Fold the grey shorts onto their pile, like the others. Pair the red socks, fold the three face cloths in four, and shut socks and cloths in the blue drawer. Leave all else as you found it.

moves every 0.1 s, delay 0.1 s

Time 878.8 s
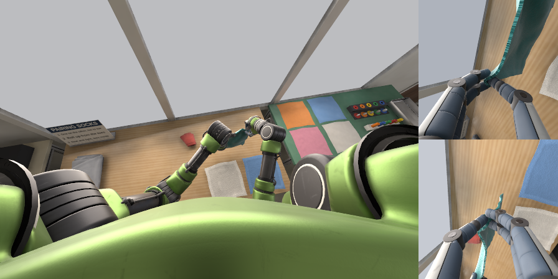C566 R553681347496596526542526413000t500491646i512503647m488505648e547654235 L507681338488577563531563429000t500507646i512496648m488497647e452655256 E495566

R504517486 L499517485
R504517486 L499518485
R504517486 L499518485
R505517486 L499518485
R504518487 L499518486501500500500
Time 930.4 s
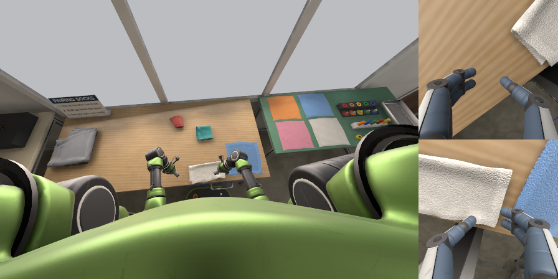C566 R519745301493600497592508539042t500470646i512529647m488529647e556654233 L435739303500600509569507428042t500530645i512471647m488470647e445655232 E495566

R501509510500515502500 L461495515503504501500
R501515509500515502500 L461495514503505501500
R501517507500512501500 L468495512502504501500
L480497507
R500506501500504500500
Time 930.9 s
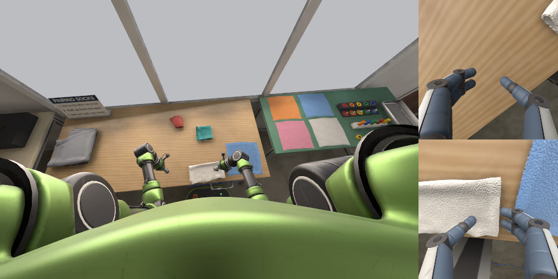C566 R519749306490599498598510519042t500470646i512529647m488529647e555654235 L420737309500599513565510424042t500530645i512471647m488470647e444656240 E495566

hold
hold
L500499499
hold
R501501500
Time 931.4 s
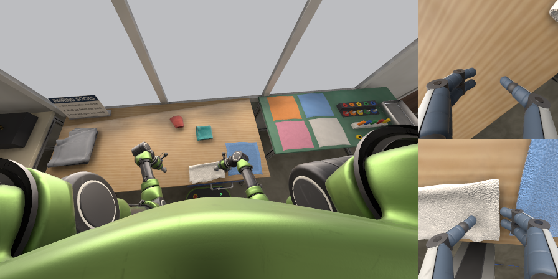C566 R519750306490599498598510515042t500470646i512529647m488529647e554654236 L417737310499599514564511424042t500530645i512471647m488470647e443656242 E495566

R501504500500500499500
R501505500
R501506500501499499500
hold
hold
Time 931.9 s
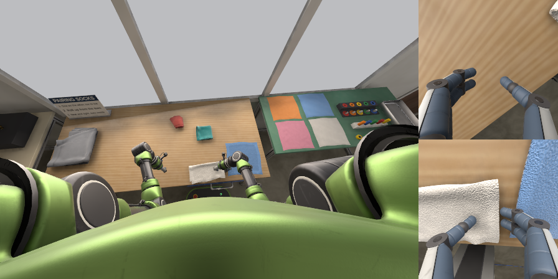C566 R520752306491600499598509516042t500470646i512529647m488529647e554655236 L417737310499599513564511424042t500530645i512471647m488470647e443656242 E495566

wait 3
R500501499
hold
hold
R501501499
hold
hold
R500502499
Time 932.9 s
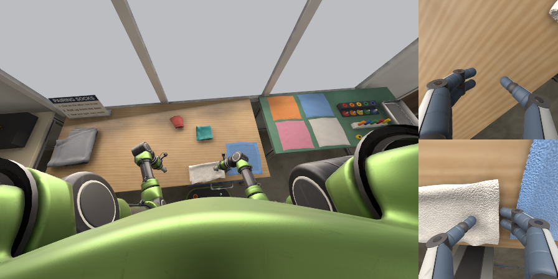C566 R520753306491600499598509516042t500470646i512529647m488529646e554655237 L417737310499599514564511424042t500530645i512471647m488470647e443656242 E495566

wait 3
R499501499t500505500i500495500m500495500
R496501499
R494501498t500505500i500495500
R494501498t500505500i500495500m500495500
R494501498t500505500i500495500m500495500
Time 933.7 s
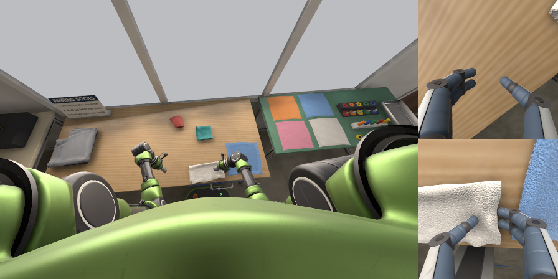C566 R518753306491600499598509516031t500476645i512523647m488524646e555655237 L417737310499599514564511424042t500530645i512471647m488470647e443656242 E495566

R495501498t500505500i500495500
R495501498t500504500i500495500m500495500
R495501498t500504500i500495500m500495500
R496501498t500504500i500495500m500495500
R496501499t500503501i500495500m500495500
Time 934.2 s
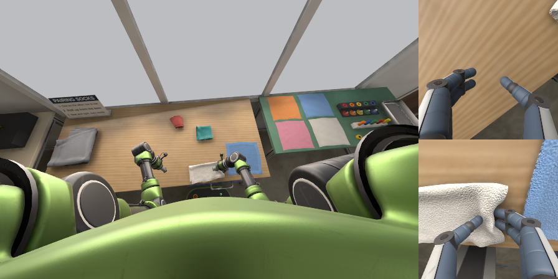C566 R516753306491600499598509516016t500483645i512516647m488517647e555655237 L417737310499599514564511424042t500530645i512471647m488470647e443656242 E495566

R497501499t500503501i500495500m500495500
R497502499t500503501i500494500m500495500
Rt500504501i500494500m500495500
R499502499t500505500i500493499m500494499
Rt500499500i500492499m500493499
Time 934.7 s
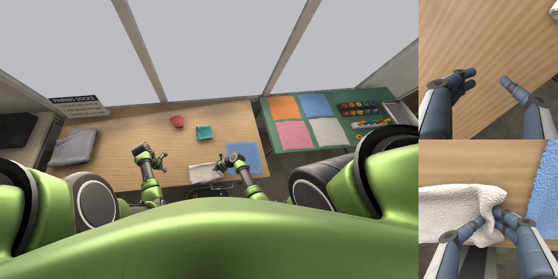C566 R515753306491600499598509516009t500487646i512513648m488514648e556655238 L417737310499599514564511424042t500530645i512471647m488470647e443656242 E495566

R500502499t500499499i500496498m500493499
Rt500505498i500494497m500495498
Rt500513495i500490495m500492496
Rt500518493i500486494m500488494
Rt500518492i500485494m500487494
Ri500486494
hold
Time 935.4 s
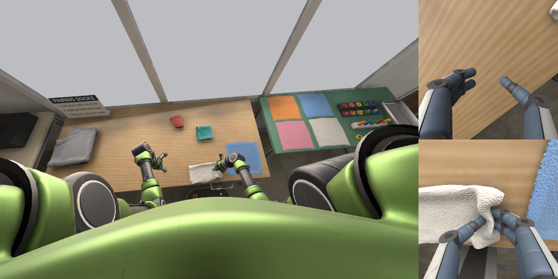C566 R515753306491600499598509516005t500488645i512510647m488510646e556655237 L417737310499599514564511424042t500530645i512471647m488470647e443656242 E495566

R500499499
R498494498500501497500t500516493
R495488497500501495500
R490484497500501492500
R487482496501500491500
R484481496502500490500
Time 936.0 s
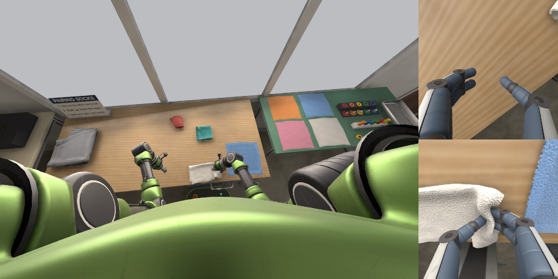C566 R513749305497600499599504515004t500489645i512510647m488510646e557654236 L417737310499599513564511424042t500530645i512471647m488470647e443656242 E495566

R483481496502500490500
R479481496502500489500
R475481495501500490500
R471480495501500490500
R469480494502500490500
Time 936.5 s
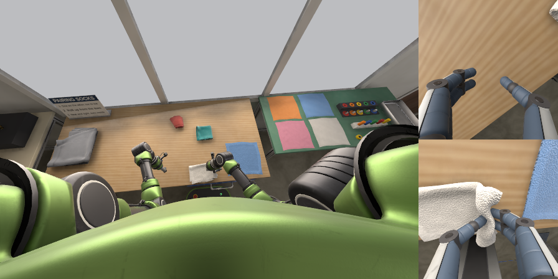C566 R504741304513599501598487515004t500489645i512510647m488511646e562655240 L417737310499599513564511424042t500530645i512471647m488470647e443656242 E495566

R469479495502500490500
R471481494502500491500
R479486496501501494500
hold
hold
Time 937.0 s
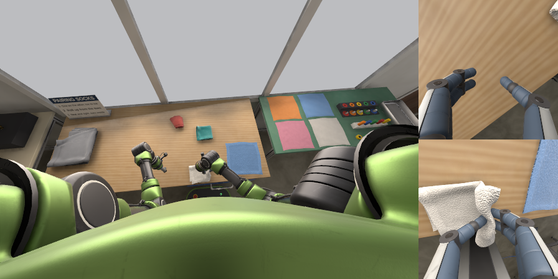C566 R494734302524597504596476515004t500490644i512510647m488511647e561656247 L418737310499599513564511424042t500530645i512471647m488470647e443656242 E495566

hold
hold
hold
hold
R487505497501499494500
R474511495502499488500
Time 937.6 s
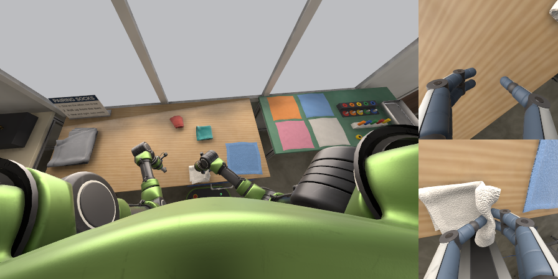C566 R494734302524597503596476514004t500490644i512510647m488511647e560656247 L417737310499599513564511424042t500530645i512471647m488470647e443656242 E495566

R462515494503499483500
R458517494503499482500
R459520494503499482500
R462523493503500482500
R465525493503500482500
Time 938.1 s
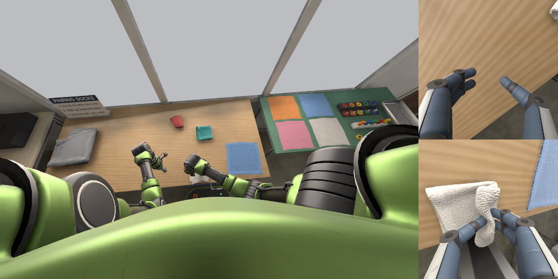C566 R480741300546589507587454515004t500490644i512511647m488511647e539655261 L418737310499599513564511424042t500530645i512471647m488470647e443656241 E495566

R468524493503500483500
R478516495502500488500
hold
R498503498
hold
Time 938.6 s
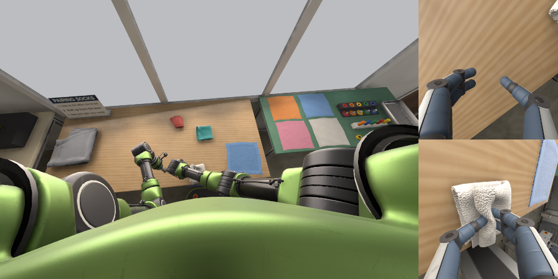C566 R471748299561578510577438513004t500491644i512511647m488511647e519650268 L418737310499599513564511424042t500530645i512471647m488470647e444656241 E495566

hold
hold
R503498499499500504500t500511495i500488494m500490495
R505497500499500508500t500499499i500499497m500500498
R508496500498500511500t500485501i500512499m500512499
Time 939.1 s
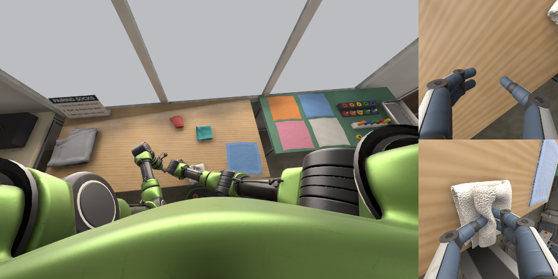C566 R471748299560580509579440513004t500491644i512512647m488512647e522651267 L418737310499599513564511424042t500530645i512471647m488470647e444656242 E495566

R509496501498500512500t500481502i500516500m500516500
R509496500498500512500t500481501i500517500m500516500
R508496501498500513500t500490501i500509500m500508500
R507496501499500513500t500497500i500503500
R507496501499500512500t500501500
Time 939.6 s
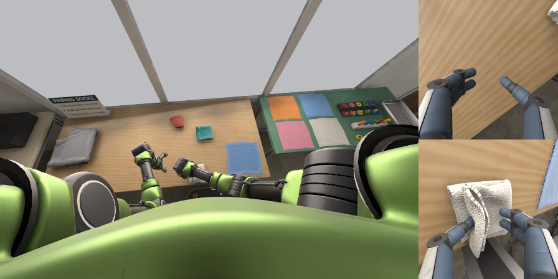C566 R473747299545589507588454514042t500470645i512529647m488528646e535655263 L417737310499599514564511424042t500530645i512471647m488470647e443656242 E495566

R506497500499500508500
hold
hold
hold
hold
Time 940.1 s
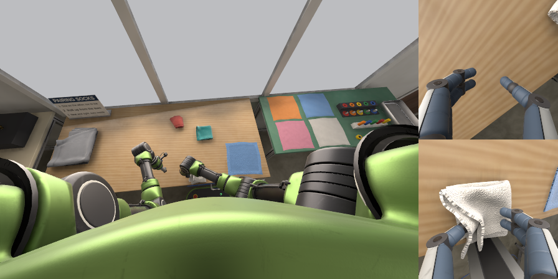C566 R474746299537593506591462515041t500471645i512528647m488528646e540655261 L417737310499599513564511424042t500530645i512471647m488470647e443656242 E495566

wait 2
R495499497499500506500
R490499496498500512500
R486499495498500517500
R485499495498501518500
R484498496498501517500
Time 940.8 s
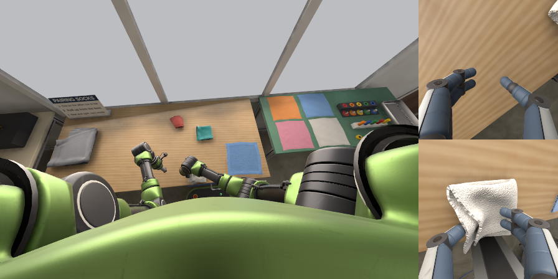C566 R471746298526597504595474515041t500471645i512528647m488528646e544656259 L418737310499599514564511424042t500530645i512471647m488470647e443656242 E495566

R485499496497500515500
R484499496498500513500
R485499496498500512500
R485499495498500511500
R486499496498500511500
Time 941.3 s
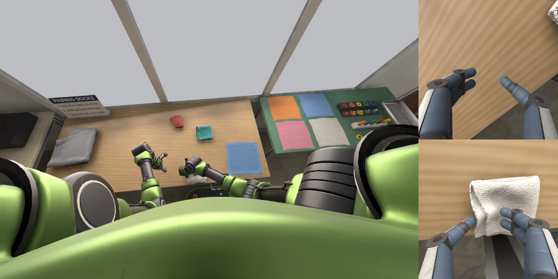C566 R464746297508600501598492516041t500471645i512528647m488528646e546656258 L418737310499599513564511424042t500530645i512471647m488470647e443656242 E495566

R487495496499500509500
R488490497499500507500
R489486497499500506500
R489485498499500505500
R493489498
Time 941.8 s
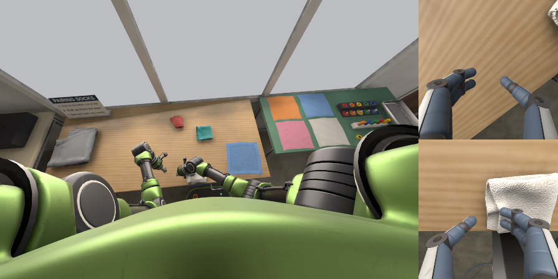C566 R458743296495600499599505516041t500471645i512528647m488528646e547656257 L417737310499599513564511424042t500530645i512471647m488470647e443656242 E495566

R496494498500500502500
hold
hold
hold
R508494504502493499500 L512499504501501501500i500501500m500501500
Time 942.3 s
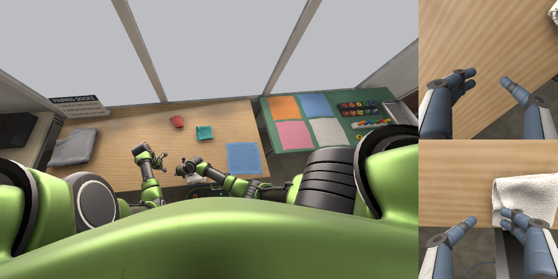C566 R456741296493600499599508515041t500471645i512528647m488528646e547656257 L418737310499599513564511424042t500530645i512471647m488470647e443656242 E495566

R515488509503486499500t500504499i500497499m500498500 L522498510501502501500t500496499i500504499m500504499
R523485514504480498500t500501500i500499500m500499500 L531498515501503502500t500498501i500502500m500503500
R528486518504478498500t500504499i500496499m500497499 L534498517501503501500t500495499i500505499m500505499
R534491522504477498500t500499500i500500501m500500501 L535498517501503501500t500501500i500500501m500501500
R539495525504477498500t500499501m500500501 L535498516502503501500t500501500i500499500m500499500
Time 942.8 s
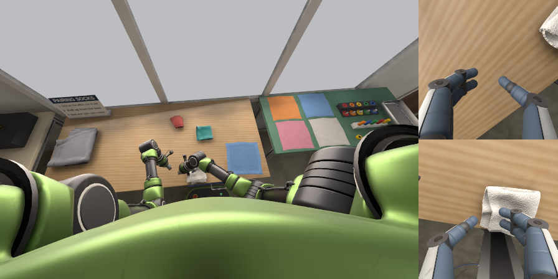C566 R465737301495600502592504539036t500474645i512526646m488526646e549656256 L428737316498599514561513422034t500526645i512475646m488475646e442656242 E495566

R542498527505477498500 L535498515
R544499528505478497500 L535498513502502501500
R545500529505478497500 L536499511501502501500
R545500529504478497500 L537500510501502501500
R545500530504477497500 L538500509501502501500
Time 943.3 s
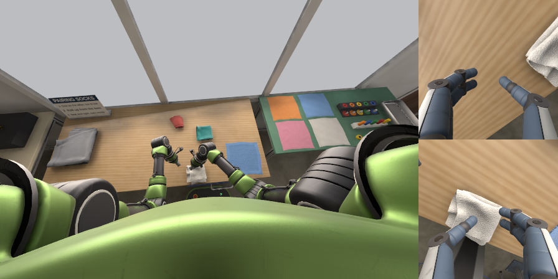C566 R482736313496600507575498566038t500472646i512527647m488527647e550656256 L442736322496599516558516420038t500528645i512473646m488473646e442656243 E495566

R544500530505477497500 L538500509501502501500
R544500529505477497500 L537500508501503501500
R544500528505478497500 L537499508
R545500528504478497500 L537499508501502500500
R545500529504478497500 L537499508501502500500
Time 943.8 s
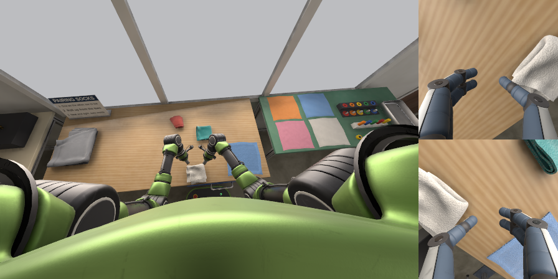C566 R498737324496599512553492584038t500472646i512527647m488527647e549656259 L456737325495598517556517419038t500528645i512473646m488473646e441656246 E495566

R545500530505478497500 L537500508501502501500
R545500529505478497500 L537500508501502501500
R544500529505477497500 L537500508501502501500
R544500529505477497500 L537500508501502500500
R544500529505477497500 L537499508501502500500
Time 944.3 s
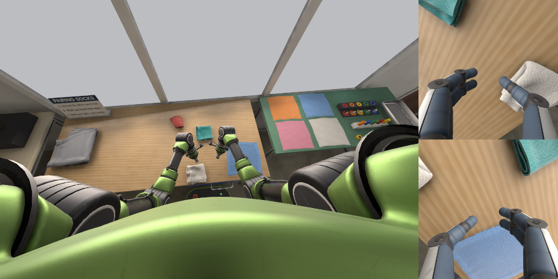C566 R517737336495598516524485596038t500472646i512527647m488527647e548656264 L471737328494598519553519418038t500528645i512473646m488473646e443656251 E495566

R542500528504479497500 L536500507501502500500
R530499520503485498500 L526499505
R517499510
R506499503501497499500
hold
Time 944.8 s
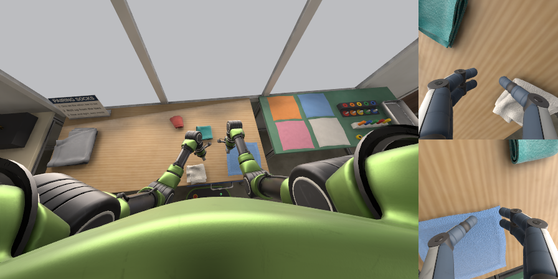C566 R529737345493598519501481598038t500472646i512527647m488527647e548655269 L481737331494598520552520417038t500528645i512473646m488473646e445655257 E495566

hold
hold
hold
hold
R499500500 L500500500
hold
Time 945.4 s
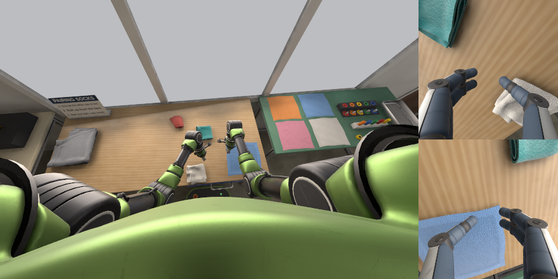C566 R530737345493598519501481598038t500472646i512527647m488527647e548655270 L482737331494598520552520417038t500528645i512473646m488473646e446655257 E495566

hold
L499499499
hold
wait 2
B502497496
B508487485
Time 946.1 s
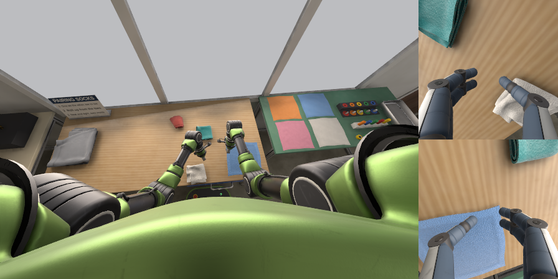C566 R529737345493598520501481598038t500472646i512527647m488527647e548655270 L481737331494598520552520417038t500528645i512473646m488473646e446655257 E495566

B516472470
L504500502500500501500 B523459456
B526451448
L506501503 B527449445
B525453449
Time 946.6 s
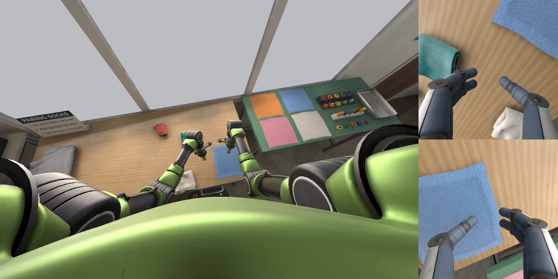C566 R530737345493598519501481598038t500472646i512527647m488527647e549655269 L482737331493598520551520417038t500528645i512473646m488473646e446655256 E495566

B521463459
B513477474
hold
hold
hold
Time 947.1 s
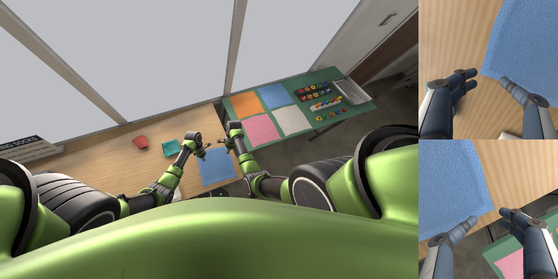C566 R528737344493598520501481598038t500472646i512527647m488527647e546655268 L480737330493598520552520417038t500528645i512473646m488473646e443656255 E495566

hold
L504500503
hold
hold
hold
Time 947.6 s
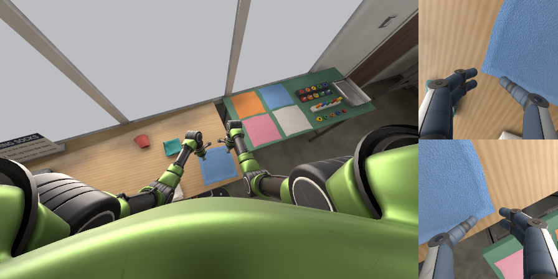C566 R529737345493598519501481598038t500472646i512527647m488527647e548655270 L481737331493598520552520417038t500528645i512473646m488473646e446655257 E495566

hold
hold
hold
hold
hold
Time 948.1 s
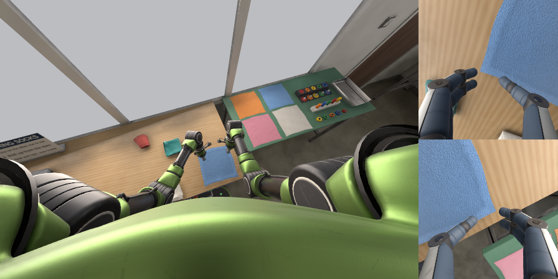C566 R530737345493598520501480598038t500472646i512527647m488527647e549655270 L482737331494598520552520417038t500528645i512473646m488473646e446655257 E495566

R499507502496500499500t500498500i500502500m500502500 L500507502496500499500t500502500i500499500m500498500
R498515503492500498500 L499515505492500497500
R496521505488500496500 L498521508488500496500
R496523506487500496500 L498523510487500495500
R496523507486500496500 L499523509487500495500
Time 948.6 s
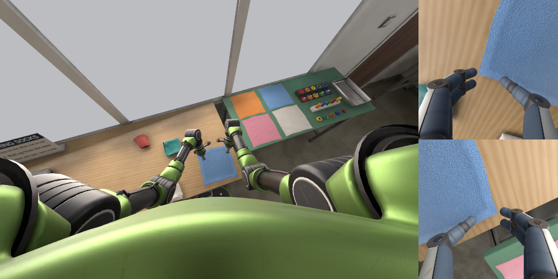C566 R529743347496600509501491600042t500470646i512529647m488529647e546652281 L481743333497600509552509415041t500530645i512472646m488471646e448654267 E495566

R496523506487500496500 L498523508488500495500
R497523504491500497500 L499523505491500496500
R498521502495500498500 L498522504494500498500
R499515500 L499515501
R500507499499500500500
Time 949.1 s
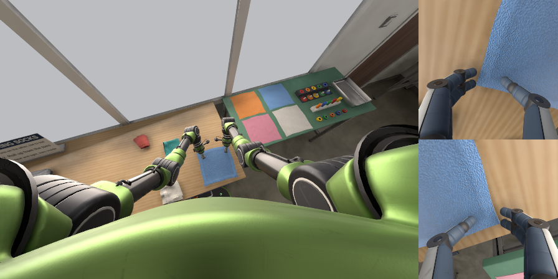C566 R528752348500600497501503600042t500470646i512529647m488529647e541643301 L481752335502600497552496415041t500530645i512472646m488471646e452647283 E495566

L500502499
R500499498
hold
hold
hold
hold
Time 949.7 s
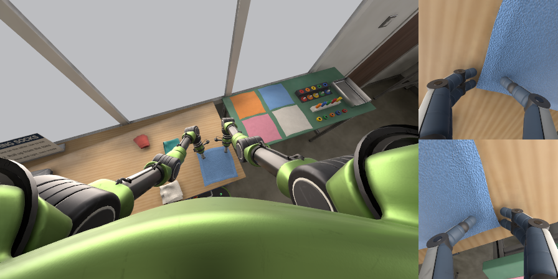C566 R528753348500600496501504600042t500470646i512529647m488529647e541642303 L481753335502600497552496415041t500530645i512472646m488471646e452647284 E495566

R500499498
hold
Lt500500501
R500498498t500500499i500500499
hold
hold
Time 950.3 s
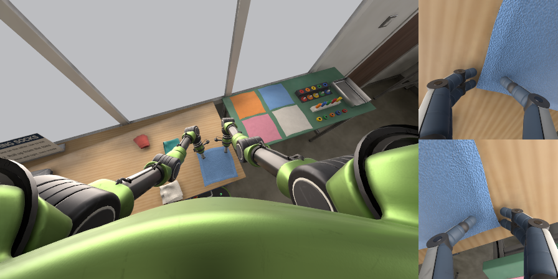C566 R528753348500600496501504600042t500470645i512529647m488529647e541642302 L481753335502600497552496415041t500530646i512472646m488471646e452647285 E495566

hold
R500500498t500500501
hold
R500501499 L500501499t500500499
R500501499
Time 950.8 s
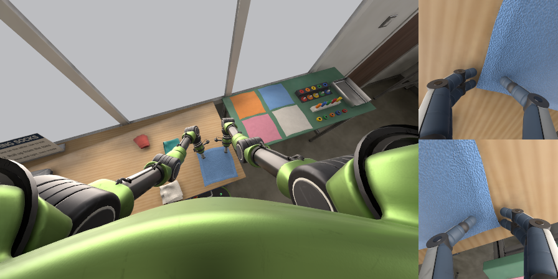C566 R528753348500600496501504600042t500470646i512529646m488529647e541642302 L481753335502600497552496415041t500529646i512472646m488471646e452647285 E495566

R500502499 L500501499
hold
R500501498m500501500 L500501499
R500500498
hold
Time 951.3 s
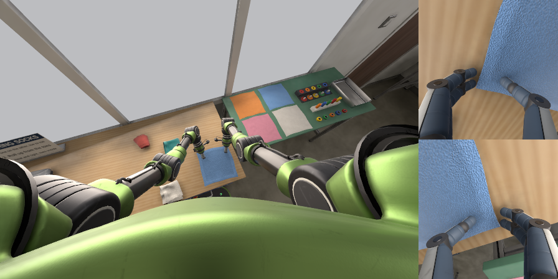C566 R528753348500600496501504600042t500470646i512529646m488528646e541642304 L481753336502600497552496415041t500530645i512472646m488471646e452647286 E495566

Li500499500
Rm500501500 Lt500500501
hold
Li500499501
hold
Rt500504499i500497500m500497500 Lt500496500i500503500m500504500
R500500496t500505500i500496500m500496500 L501501496t500495500i500505500
R500500493t500505500i500496500m500496500 L502501494t500495500m500505500
R500500492t500504500i500496500m500496500 L503501493t500495500i500505500m500505500
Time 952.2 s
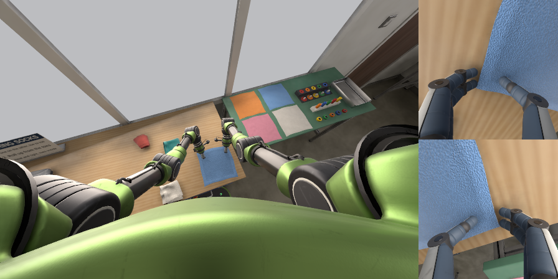C566 R528753347500600496501504600035t500474645i512526646m488526646e541643302 L481753335502600496552496415034t500526646i512475647m488475646e452647284 E495566

R500501492t500505500i500496500m500496500 L503501493t500495500i500505500
R500501492t500504500i500496500m500496500 L503501493t500495500i500505500m500505500
R500501493t500504500i500496500m500496500 L502501494t500495500i500505500m500504500
R500501493t500504500i500496500m500496500 L502501494t500496500i500505500m500504500
R500501493i500496500m500496500 L502501495t500496500i500505500m500504500
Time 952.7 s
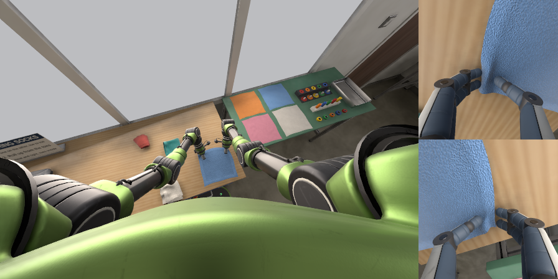C566 R528753346500600496501504600023t500481645i512521646m488521646e542645299 L482753333502600496552496415020t500518645i512481647m488481646e452648283 E495566

R500501494t500503501i500496500m500496500 L502502494t500496500i500505500m500504500
R500501494t500502501i500496500m500496500 L502501495t500497501i500505500m500504500
R500501494t500502501i500496500m500496500 L502501495t500497501i500505500m500505500
R500501494t500503501i500496500m500496500 L501501496t500497501i500505500
R500501495t500503501i500496500m500496500 L501502496t500497501i500505500m500505500
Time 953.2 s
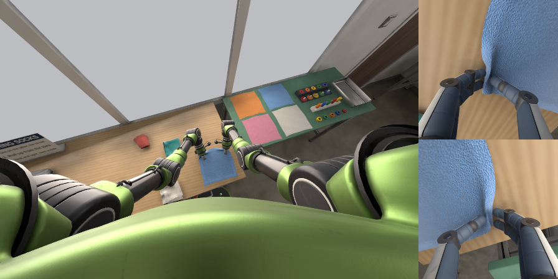C566 R528753344500600496501504600010t500488645i512515646m488515646e542646296 L483753332502600497552496415006t500511645i512489647m488487647e452649281 E495566

R500502496t500503501i500495500m500495500 Lt500496501i500506500m500505500
Rt500503501i500495500m500495500 Lt500496500i500506499m500505500
R500502498t500504501i500495500m500495500 L500502498t500501500i500507499m500506500
Rt500499501i500495500m500494500 L500502498i500503499m500507500
R500501499t500498500i500494500m500494500 Lm500508499
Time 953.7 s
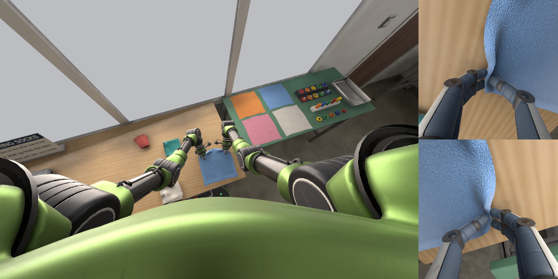C566 R528753343500600496501504600003t500492646i512511647m488511647e542647295 L484753332502600497552496415003t500511646i512491648m488490648e452649281 E495566

Ri500493499m500493499 L500501498m500508499
Ri500493499m500492499 Lt500496499i500506498m500505498
Ri500493499m500492499 Lt500490496i500511496m500509495
Rt500501500i500498499m500496499 Lt500484493i500515494m500513493
Rt500508497i500493497m500492496 Lt500483492i500515493m500514493
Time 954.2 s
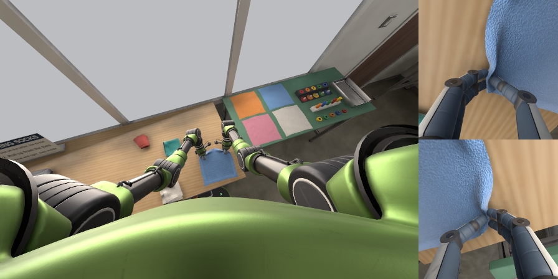C566 R527753343500600496501504600001t500488646i512506648m488506648e542647294 L484753331502600497552496415001t500511645i512493647m488494647e452649280 E495566

Rt500514494i500489495m500488494 Lm500514493
Rt500518492i500486493m500485492
Rt500517492
hold
hold
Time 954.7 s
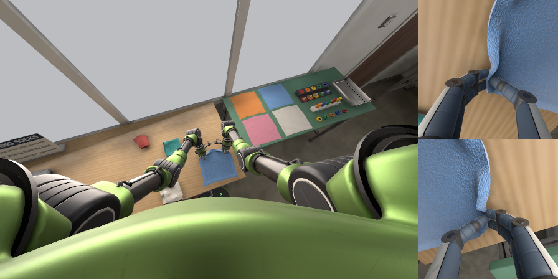C566 R527753343500600496501504600000t500493644i512503646m488503646e542647294 L484753331502600497552496415000t500511645i512493647m488494647e452649280 E495566

hold
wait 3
R500499497502500500500 L500498497502500501500
R501495496504500500500 L500495496504500502500
R501492493506500501500 L501492494506500502500
R502489491506500502500t500511495 L501489491506500502500
